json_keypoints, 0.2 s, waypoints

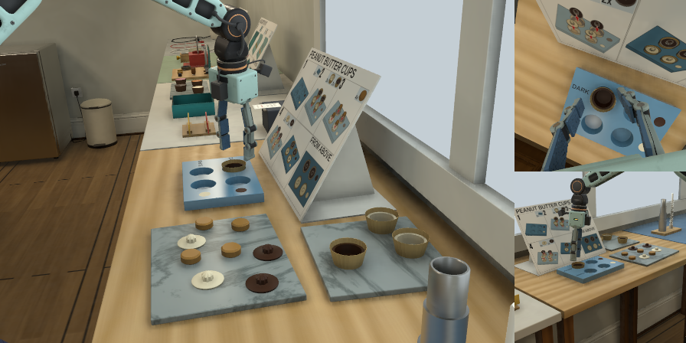R 638 173 76, 5 14 -99, 27 -96 -12, 69. Camera 149 -833 436, 44 82 -36, 87 -49 -5
{"arm": {"points": [631.5, 156.4, 194.7, 625.9, 215.8, 81.5, 649.9, 130.9, 70.6]}}

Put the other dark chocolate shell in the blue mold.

{"arm": {"points": [614.9, 77.0, 228.7, 620.4, 135.2, 114.9, 636.9, 48.3, 105.9]}}
